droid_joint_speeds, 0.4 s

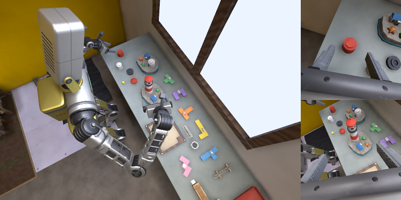R joints 43 46 -11 117 -78 97 -27, 391 -167 360, 10 73 -67, 99 -14 0, 110. L joints -41 13 45 137 -141 65 -3, 270 441 125, 66 19 -73, 28 -96 0, 69. Torso joints 438. Base. Camera 253 -471 1175, 13 36 -92, 94 -34 0

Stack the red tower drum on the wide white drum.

[0.00, 0.00, 0.00, 0.00, 0.00, 0.00, 0.00, 0.00, 0.12, 0.01, -0.16, -0.24, -0.10, -0.14, -0.08, 0.37, 0.000, 0.000, 0.000, 0.000]
